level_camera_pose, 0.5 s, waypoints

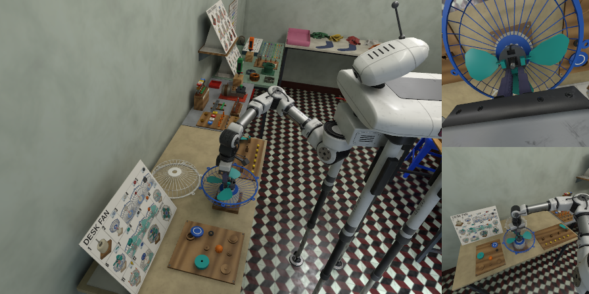R 67 899 943, -1 100 1, -22 1 -97, 13. Base. Camera 1044, 3 61 79, 100 -5 0
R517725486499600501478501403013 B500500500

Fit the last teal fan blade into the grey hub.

R517724486500600501478501402024
